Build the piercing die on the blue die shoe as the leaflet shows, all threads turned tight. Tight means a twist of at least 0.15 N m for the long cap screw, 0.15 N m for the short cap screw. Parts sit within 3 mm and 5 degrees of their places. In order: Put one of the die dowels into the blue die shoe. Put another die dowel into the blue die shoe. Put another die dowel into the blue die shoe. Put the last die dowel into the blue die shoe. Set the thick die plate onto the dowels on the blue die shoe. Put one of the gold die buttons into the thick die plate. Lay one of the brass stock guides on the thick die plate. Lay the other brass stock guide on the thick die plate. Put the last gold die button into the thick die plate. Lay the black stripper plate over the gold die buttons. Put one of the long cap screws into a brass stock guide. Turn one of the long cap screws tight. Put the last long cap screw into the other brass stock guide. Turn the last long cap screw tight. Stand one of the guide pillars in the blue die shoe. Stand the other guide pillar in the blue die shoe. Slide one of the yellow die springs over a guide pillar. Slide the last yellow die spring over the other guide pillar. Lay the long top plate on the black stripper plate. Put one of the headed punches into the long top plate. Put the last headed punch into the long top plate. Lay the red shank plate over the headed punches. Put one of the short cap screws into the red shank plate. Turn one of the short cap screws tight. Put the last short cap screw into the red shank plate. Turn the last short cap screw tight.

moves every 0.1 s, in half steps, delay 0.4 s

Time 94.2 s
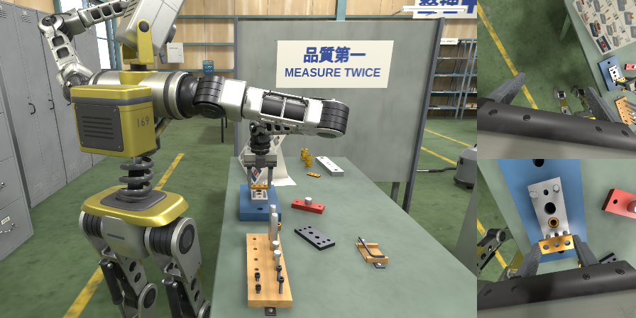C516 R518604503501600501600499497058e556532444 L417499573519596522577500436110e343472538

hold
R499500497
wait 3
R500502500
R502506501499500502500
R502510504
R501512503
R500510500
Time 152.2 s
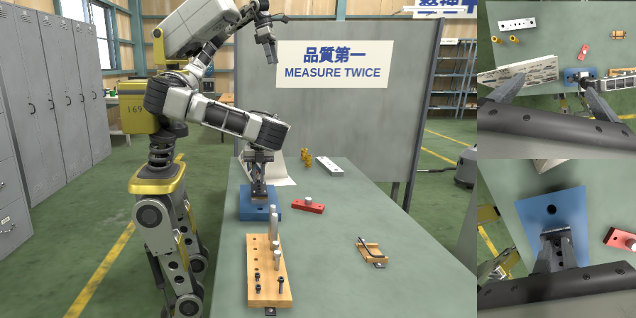C516 R518606524500600500598500521018e520542452 L535499567528596491471500404110e474472621

R500498500498392501500
R500500500500394500500
R500500500500394500500
R502498499500392500500
R500498500500392500500
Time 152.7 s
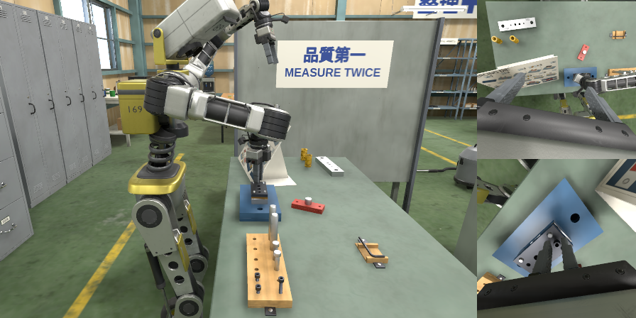C516 R518606524501600500532500595018e521536453 L535499567528596491471500404110e474472621

R500498500500392500500
R500500500498416501500
R500500500498460501500
hold
R500500500
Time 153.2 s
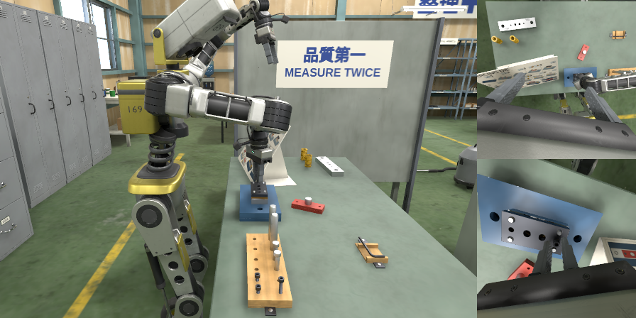C516 R518605524500600501436500577018e522531454 L535499567528596491471500404110e474472621

R500500500500500500482
hold
hold
hold
R498500501500526500500
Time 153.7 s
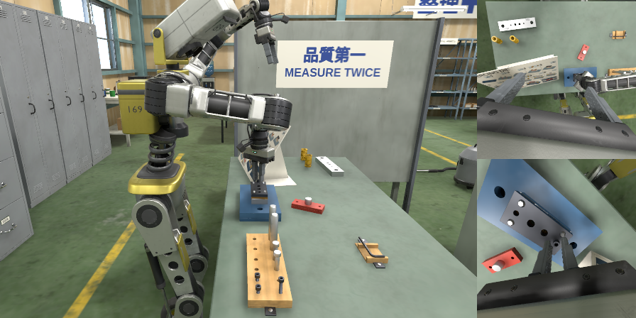C516 R519605524500600500424500564011e523531455 L535499567528596491471500404110e474472621

R498500501500570500500
R498500501502600499500
R500500500502608499500
R500500500500610500500
R500500500500610500500
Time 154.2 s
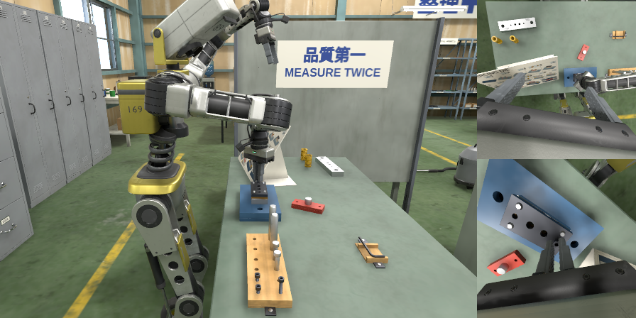C516 R519605524500600500441500581011e522532454 L535499567528596491471500404110e474472621

R500500500500610500500
R500500500501610502500
R500500500500610500500
R500500500500608500500
R500500500500608500500
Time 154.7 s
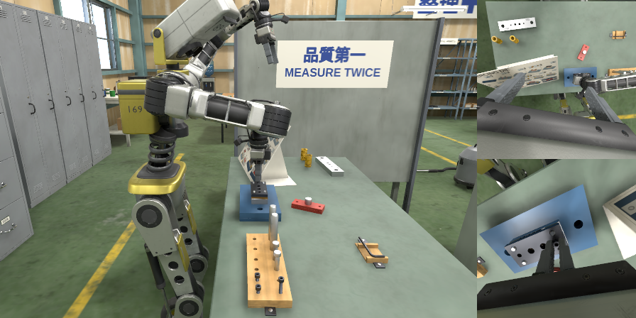C516 R519605524500600500540500592011e521536453 L535499567528596491471500404110e474472621

R499500498500610500500
R499500498500610500500e490530495
R497500499500610500500
R497500499500610500500
R497500499500608500500
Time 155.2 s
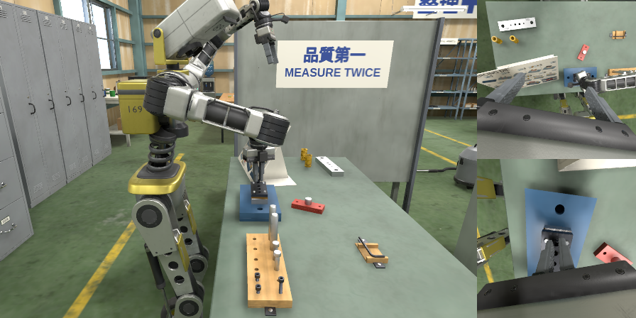C516 R519605524500600500599500512011e520542452 L535499567528596491471500404110e474472621

R497500499500608500500
R497500499500610500500
R497500499501610502500
R497500499501608502500
R498500501500608500500
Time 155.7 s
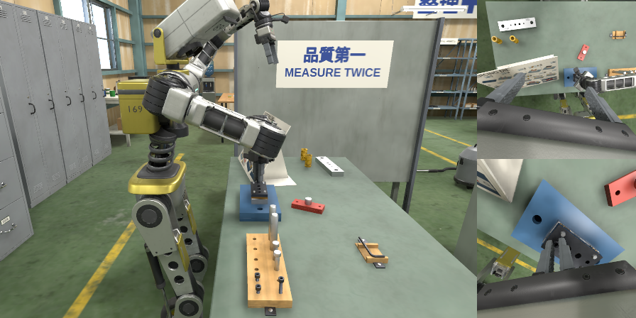C516 R519605524501600500560500420011e517549452 L535499567528596491471500404110e474472621

R498500501500610500500
R498500501500610500500
R498500501501608502500
R498500501501584502500
R498500501500540500500
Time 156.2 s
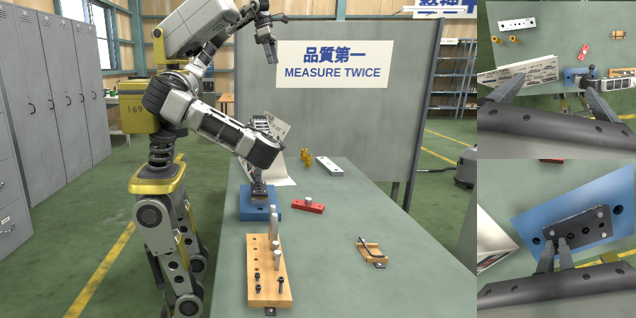C516 R519605524501600500461500408011e513557452 L535499567528596491471500404110e474472621

R498500501500510500500
hold
hold
R498500501500498500510
R498500501500500500508
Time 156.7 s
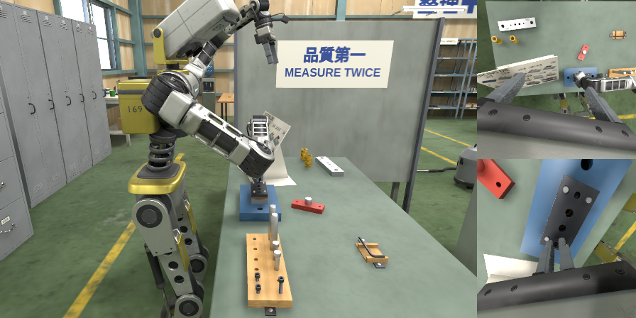C516 R519606524500600500416500446011e510562453 L535499567528596491471500404110e474472621

hold
hold
R500500500500474500500
R500500500500430500500
R502500499500400500500
R500500500500392500500
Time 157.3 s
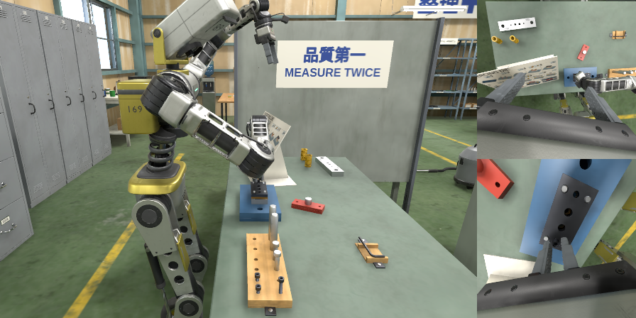C516 R518606524500600500416500446019e510562453 L535499567528596491471500404110e474472621

R500500500500390500500
R500500500500390500500
R500500500500392500500
R500500500500392500500
R500500500500390500500
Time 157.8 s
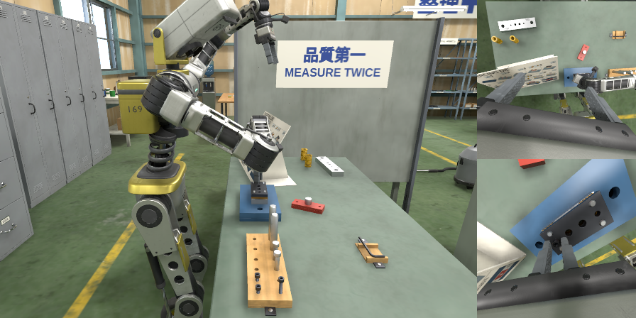C516 R518606524501600500477500403019e514554452 L535499567528596491471500404110e474472621

R500500500500390500500
R500500500500390500500
R500500500500392500500
R500500500500392500500
R500498500500390500500
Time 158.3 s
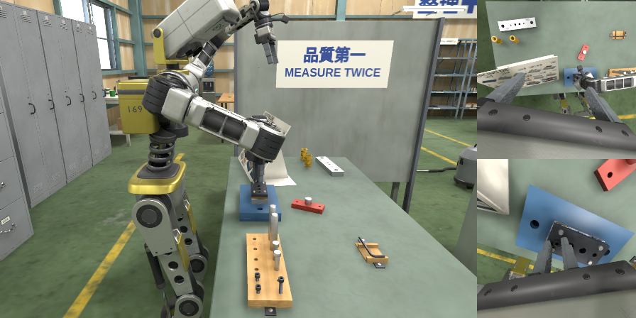C516 R518606524500600500572500431019e518547452 L535499567528596491471500404110e474472621

R500498500500390500500
R500500500500390500500
R500500500498390501500
R500500500500392500500
R500500500500392500500
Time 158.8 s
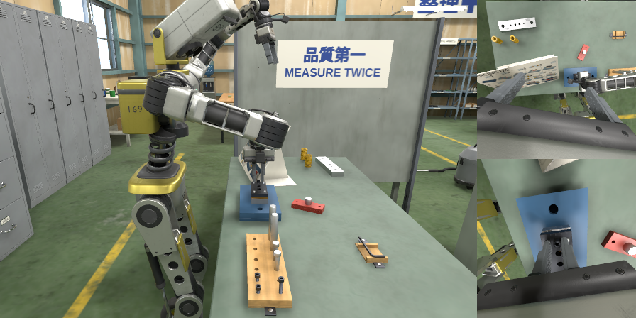C516 R519605524500600500596499528019e520540452 L535499567528596491471500404110e474472621

R500500500500390500500
R500500500500390500500
R500500500500392500500
R500500500500392500500
R500500500500390500500
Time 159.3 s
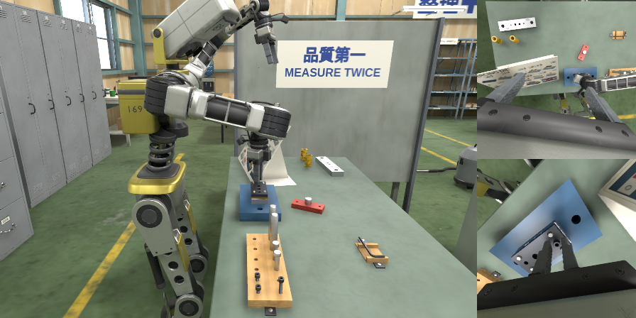C516 R518606524500600500525500597019e522535454 L535499567528596491471500404110e474472621

R500500500500414500500
R500500500500460500500
R500500500
hold
R500500500500500500482
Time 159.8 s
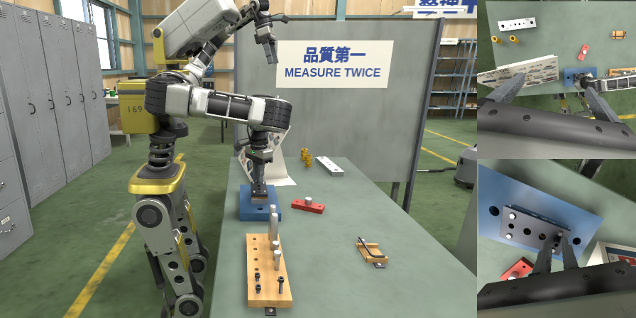C516 R518606524500600500430500572019e523531454 L535499567528596491471500404110e474472621

hold
hold
hold
R498500501500526500500
R498500501500570500500
